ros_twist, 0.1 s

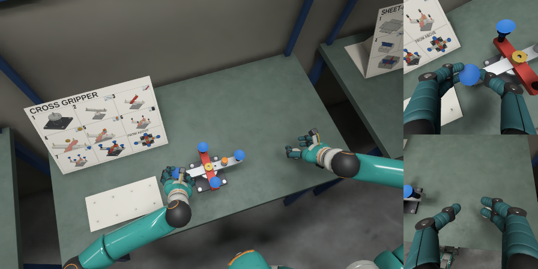R 466 -301 171, 62 8 -78, 13 -99 0, 36, tips 0 -27 146, 12 26 146, -12 26 147. L 504 112 130, 69 -15 -71, -41 -88 -22, 25, tips 0 21 145, 12 -20 146, -12 -22 147. Base. Camera 198 133 1108, 39 -13 -91, -30 -95 1

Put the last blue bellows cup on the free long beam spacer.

right_twist: {linear: {x: 0.000, y: 0.000, z: 0.000}, angular: {x: 0.00, y: 0.00, z: 0.00}}
right_gripper: {position: 0.037}
right_thumb: {thumb_x: 0.000, thumb_y: 0.000, thumb_z: 0.000}
right_index: {index_x: 0.000, index_y: 0.000, index_z: 0.000}
right_middle: {middle_x: 0.000, middle_y: 0.000, middle_z: 0.000}
left_twist: {linear: {x: 0.000, y: 0.002, z: -0.020}, angular: {x: 0.00, y: 0.00, z: 0.00}}
left_gripper: {position: 0.010}
left_thumb: {thumb_x: 0.000, thumb_y: 0.000, thumb_z: 0.000}
left_index: {index_x: 0.000, index_y: 0.000, index_z: 0.000}
left_middle: {middle_x: 0.000, middle_y: 0.000, middle_z: 0.000}
cmd_vel: {linear: {x: 0.000, y: 0.000}, angular: {z: 0.00}}
